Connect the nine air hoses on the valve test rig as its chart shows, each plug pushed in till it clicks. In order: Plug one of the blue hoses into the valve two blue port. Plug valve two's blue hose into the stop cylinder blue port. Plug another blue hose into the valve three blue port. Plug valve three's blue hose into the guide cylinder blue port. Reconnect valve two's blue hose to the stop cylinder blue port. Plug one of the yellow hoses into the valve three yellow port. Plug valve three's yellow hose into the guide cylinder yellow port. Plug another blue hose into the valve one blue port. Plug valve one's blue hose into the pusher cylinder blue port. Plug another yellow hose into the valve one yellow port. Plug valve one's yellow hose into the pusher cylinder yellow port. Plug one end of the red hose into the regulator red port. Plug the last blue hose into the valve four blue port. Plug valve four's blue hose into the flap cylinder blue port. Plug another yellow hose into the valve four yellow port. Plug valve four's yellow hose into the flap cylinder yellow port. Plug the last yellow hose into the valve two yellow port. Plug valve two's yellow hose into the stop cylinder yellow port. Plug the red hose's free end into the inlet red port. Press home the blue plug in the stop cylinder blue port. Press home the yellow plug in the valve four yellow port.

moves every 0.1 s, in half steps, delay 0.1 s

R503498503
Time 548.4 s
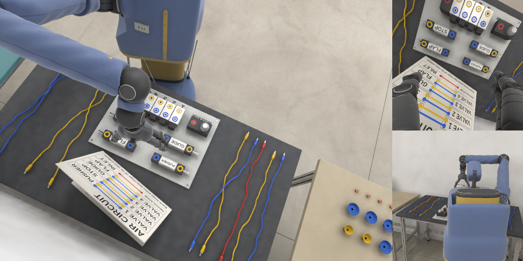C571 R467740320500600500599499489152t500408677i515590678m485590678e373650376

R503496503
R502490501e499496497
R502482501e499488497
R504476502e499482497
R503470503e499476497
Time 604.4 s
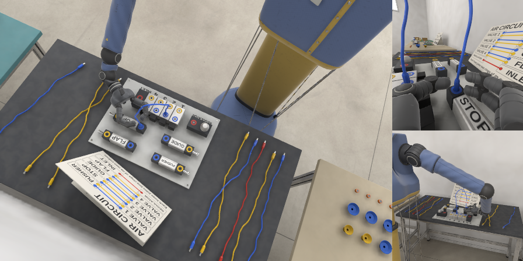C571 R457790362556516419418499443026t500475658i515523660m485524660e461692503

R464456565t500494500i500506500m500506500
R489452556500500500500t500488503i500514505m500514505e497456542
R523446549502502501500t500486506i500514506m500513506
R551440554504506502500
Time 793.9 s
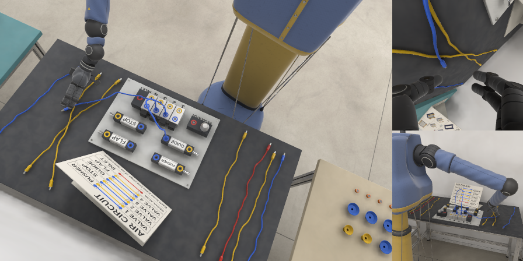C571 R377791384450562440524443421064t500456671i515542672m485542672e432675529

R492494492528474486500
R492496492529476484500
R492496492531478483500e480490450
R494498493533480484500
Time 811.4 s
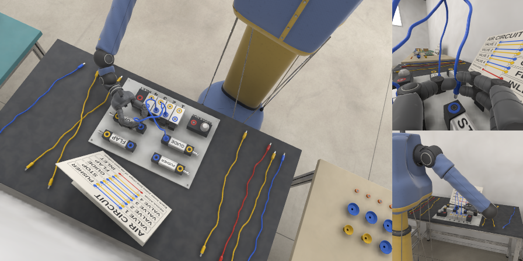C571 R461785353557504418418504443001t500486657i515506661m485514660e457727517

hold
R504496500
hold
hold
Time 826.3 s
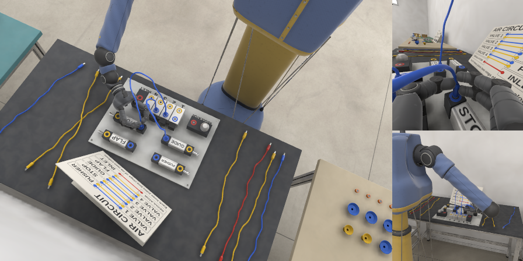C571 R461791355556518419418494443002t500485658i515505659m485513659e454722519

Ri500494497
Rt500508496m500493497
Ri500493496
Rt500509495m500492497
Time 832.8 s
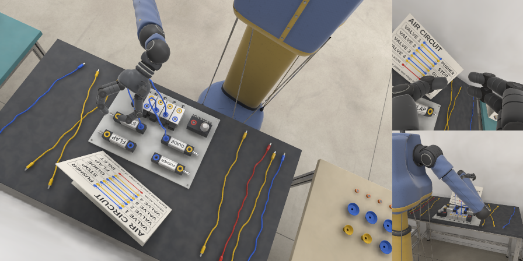C571 R445714334441545434426437523039t500468659i515530661m485530660e468744490

R493500486e553544462
Re523518486
Re493494501
R500496500e497496501
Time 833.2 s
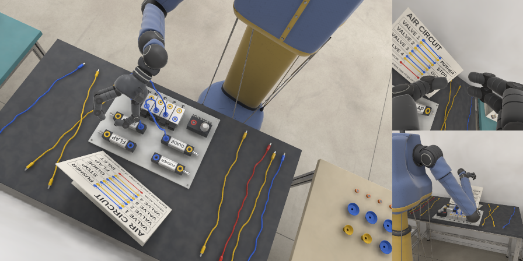C571 R443714331441548435426435520039t500468659i515530661m485530660e474749485

R503498499500500500500e505504498
Re510506496
hold
hold
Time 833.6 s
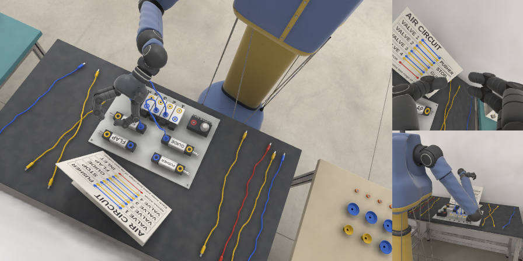C571 R443714331441547435426435520039t500468659i515530661m485530660e473748485

hold
hold
hold
R504500500
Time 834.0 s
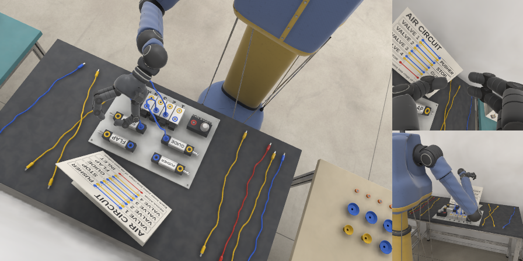C571 R443714331441548435426435520039t500468659i515530661m485530660e474749485

hold
hold
hold
hold
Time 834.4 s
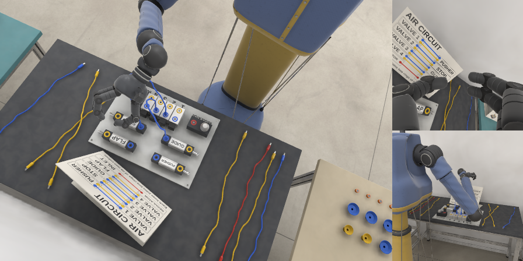C571 R443714331441548435426435520039t500468659i515530661m485530660e473748485

B499504500
B498511500
R509496499 B497518500
B496526500
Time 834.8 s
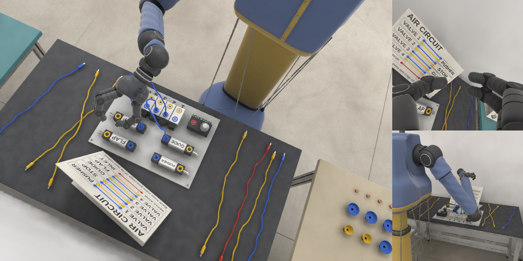C571 R446714329441548435426436520039t500468659i515530661m485530660e476748483

B494534500
B493541500
B491547500
B490553500
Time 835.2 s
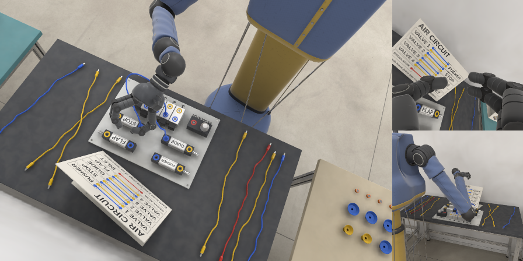C571 R462714322441548435426435520039t500468659i515530661m485530660e491748476

B490559500
B489563500
B488568500
B488570500
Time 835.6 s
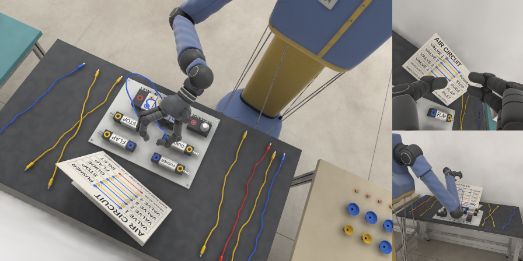C571 R486714311441548435426435520039t500468659i515530661m485530660e515748465

B488572500
B487574501
B487573501
B487573500
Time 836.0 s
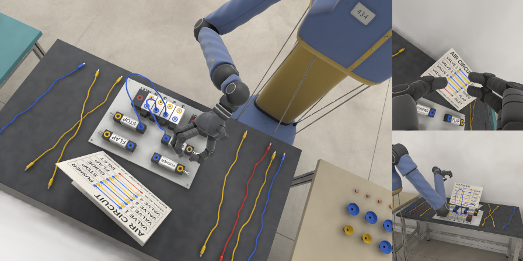C571 R514714297441548435426435520039t500468659i515530661m485530660e543748452

B487572500
B488570500
B489565500
B489562500
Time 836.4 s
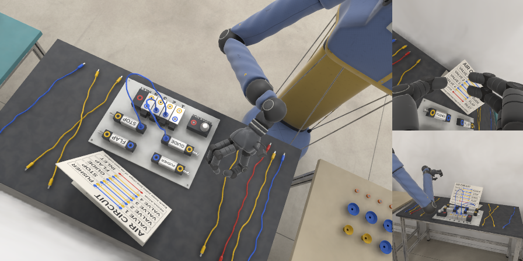C571 R541714285441548435426435520039t500468659i515530661m485530660e570748439

B489558500
B491552500
B492546500
B493540500
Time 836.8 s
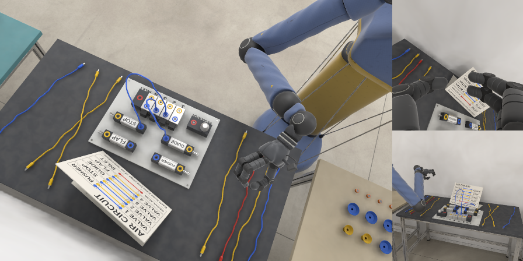C571 R561714276441548435426435520039t500468659i515530661m485530660e591748430

B494532500
B496525500
B497517500
B498509500
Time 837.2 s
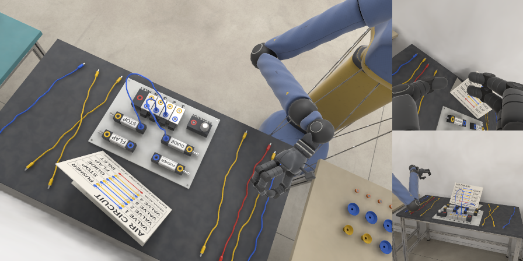C571 R571714271441548435426435520039t500468659i515530661m485530660e601749425

hold
hold
hold
hold
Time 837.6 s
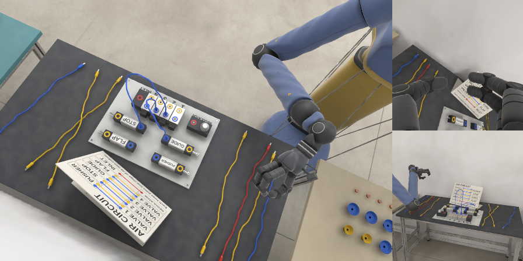C571 R571714271441548435426436520039t500468659i515530661m485530660e601748425

hold
hold
hold
hold
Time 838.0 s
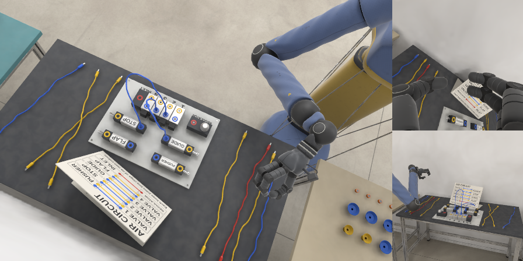C571 R572714271441548435426435520039t500468659i515530661m485530660e601748425

R505512524499504497500
R507528546499508493500
R509548567495516485500
R511560572494524478500
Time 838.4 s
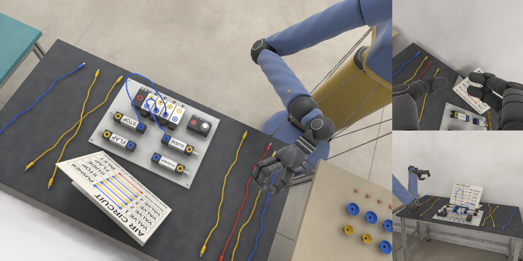C571 R572720279440550438424440525039t500468659i515530661m485530660e601747435

R508560568497528477500
R510560559499530476500
R511556552500530474500
R511556550503530473500
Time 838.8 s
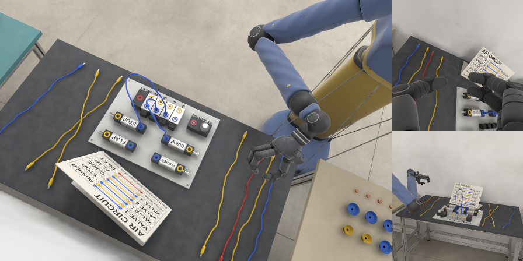C571 R573733293438559449422455542039t500468659i515530661m485530660e599743445

R513560551504530471500
R510556554503530473500
R508562558505530472500
R509568562508528471500
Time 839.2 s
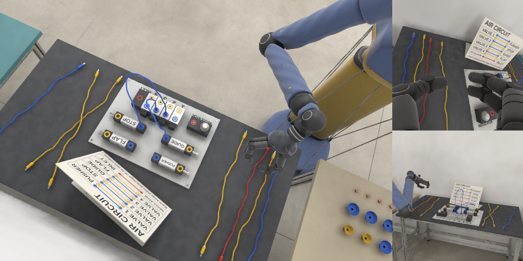C571 R575746304443573462424470557039t500468659i515530661m485530660e618756445

R510574565511524468500e628566480
R510580569516518468500e638564471
R512580568518512468500
R512582570521506470500
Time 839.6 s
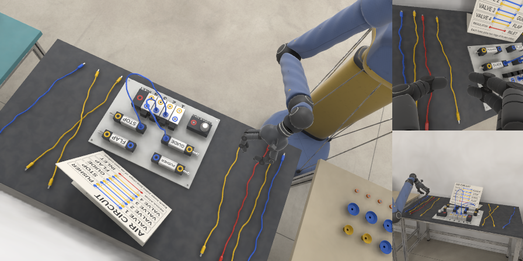C571 R577763319458587475426483565039t500468659i515530661m485530660e646769440

R512584570524500469500
R511582567526494470500
R513582566524488469500
R515576563523482471500
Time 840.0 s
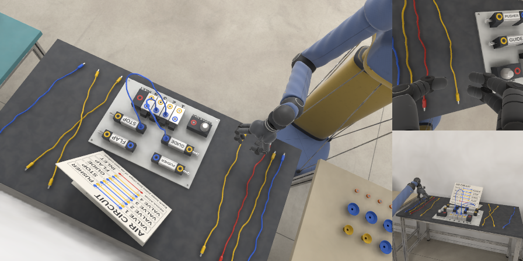C571 R579781333480597488420490559039t500468659i515530661m485530660e665774433

R516574559522480473500
R518572555520480474500e534506475
R520564550515486480500e540506487
R524554541509492489500
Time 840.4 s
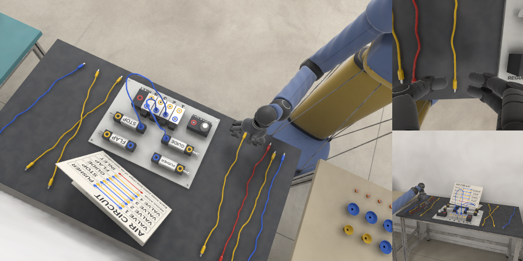C571 R583796345499600499412499548039t500468659i515530661m485530660e674776428

R525542532
R526530522
R515514511
hold
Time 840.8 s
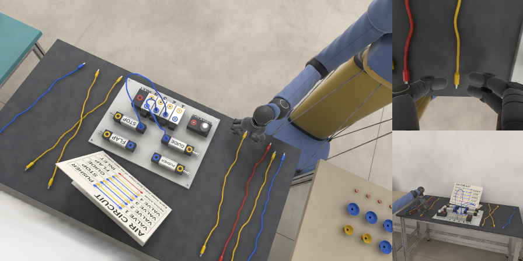C571 R587803350500600501411500546039t500468659i515530661m485530660e680776432

hold
hold
hold
R503506499t500507500i500495500m500496500
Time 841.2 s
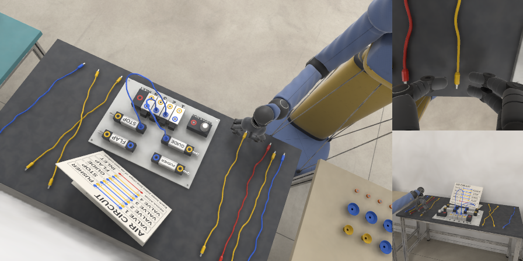C571 R587803350500600501411500546039t500468659i515530661m485530660e680776432

R503516497500498500500t500508500m500495500
R502522496t500506500i500494500m500495500
R500522496i500496500m500495500
R501520498t500499499i500498499m500499499
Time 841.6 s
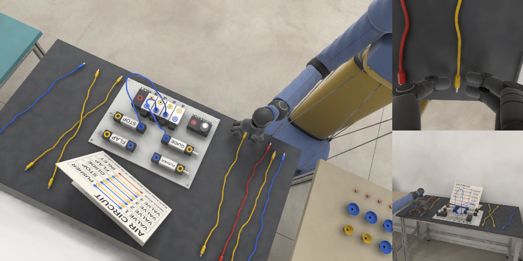C571 R587808349501600501411500545027t500475659i515524661m485525660e681776431

R503518499t500499500i500498500m500498500
R503514499t500499499i500498499m500498499
R504510500t500503498i500495498m500496499
R504506502t500501500i500499500m500499500
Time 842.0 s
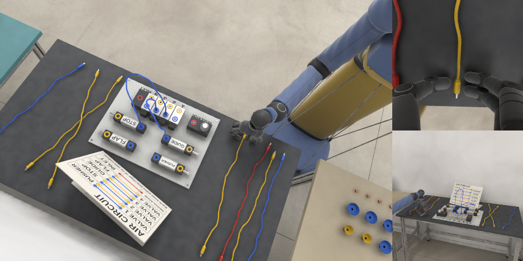C571 R587812349501600501411500545024t500475658i515522659m485522659e682776431

R502502501t500504499i500498499m500498499
R502500501t500500501i500502501m500501501
Rt500503501i500497501m500497501
Rt500503501m500496501
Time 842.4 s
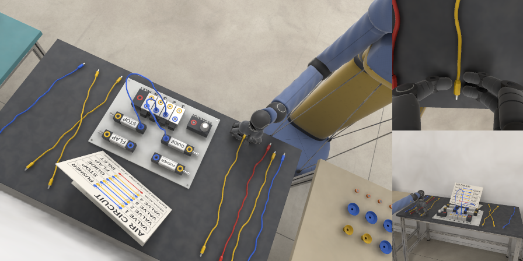C571 R587812349500600501411500545021t500478658i515520659m485521659e683776431

Rt500504501i500496501
Rt500504500i500496500m500495500
Rt500503500i500496500m500495500
Rt500503500i500496500m500495500
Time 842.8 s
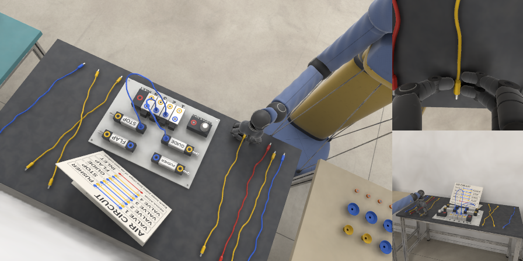C571 R587812349500600501411500545011t500482658i515515659m485516660e683776431

Rt500498500i500496500m500500501
Ri500496500m500501500
Ri500496500
Ri500496501
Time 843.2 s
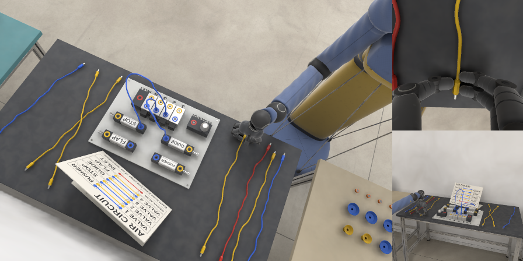C571 R587812349500600501411500545010t500481658i515511659m485515660e683776431

Ri500496501
Ri500496501
Ri500495500
Ri500495500
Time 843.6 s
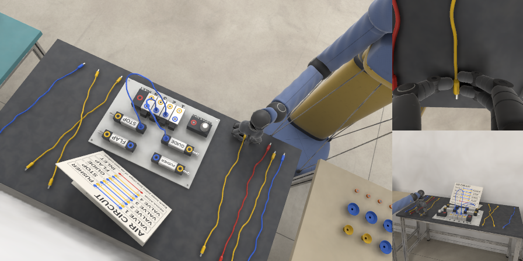C571 R587812349500600501411500545009t500480658i515508660m485515660e683776431

Ri500495500
Rt500504499i500499499m500498499
Rt500508497i500497497m500496498
Rt500510496i500495496m500493497
